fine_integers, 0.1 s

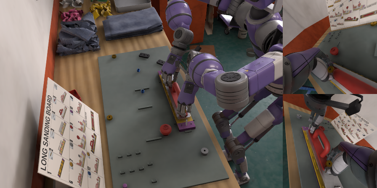R 428 -52 68, 0 0 -100, 78 62 0, 21, tips 15 28 125, 24 64 125, 7 63 126, -10 40 66. L 429 132 67, 0 0 -100, -58 -82 0, 20, tips 16 -28 125, 24 -64 126, 6 -63 126, -10 -40 66. Base. Camera 695 855 915, -9 -71 -70, -98 19 -7
42780,-5176,6783,13617,28308,79,2051,1528,2802,12470,2352,6401,12505,664,6306,12607,-1032,4003,6583,42887,13175,6700,-29938,9522,8,2023,1553,-2825,12452,2373,-6372,12586,627,-6324,12617,-977,-3994,6570,0,0,0

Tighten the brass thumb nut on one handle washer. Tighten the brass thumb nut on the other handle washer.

42781,-5176,6783,14958,27620,79,1967,1530,2719,12454,2351,6082,12504,658,6354,12503,-1031,4013,6555,42790,13151,6700,-29447,10947,8,523,1553,-3325,12352,2373,-6072,12486,627,-5924,12417,-975,-3994,6581,2,-8,0
